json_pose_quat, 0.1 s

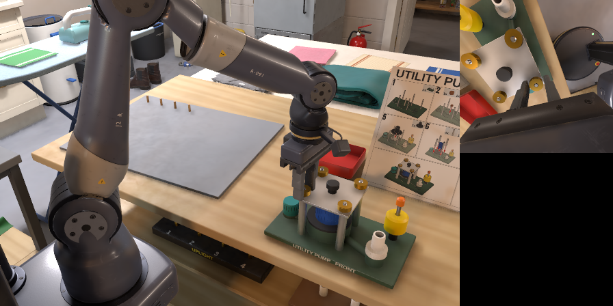R 372 -268 135, 0 0 -100, -99 16 0, 32. Base. Camera -275 -528 651, 70 47 -53, 54 -84 -4
{"arm": {"position": [0.372, -0.268, 0.135], "rotation": [0.001, 0.650, -0.760, -0.001], "gripper": 0.032}, "base": [0.000, 0.000, 0.000]}

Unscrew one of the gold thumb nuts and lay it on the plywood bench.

{"arm": {"position": [0.371, -0.268, 0.135], "rotation": [0.000, 0.432, -0.902, 0.001]}}
